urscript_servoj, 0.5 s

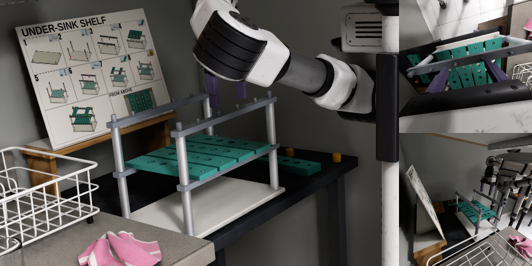R joints -84 110 60 131 56 97 125, 536 56 1129, 1 0 -100, -1 100 0, 84. Torso joints 662. Base. Camera -320 1098 1406, 65 -72 -25, -75 -65 -9
servoj([-1.4675, 1.9250, 1.0435, 2.2802, 0.9704, 1.6971, 2.1792])
rq_move(61)
set_torso([0.662])
set_base([0.000, 0.000, 0.0000])

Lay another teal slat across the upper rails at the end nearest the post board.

servoj([-1.1044, 1.9434, 1.1329, 2.2200, 1.0250, 1.6656, 1.9369])
set_base([0.000, 0.000, -0.0001])
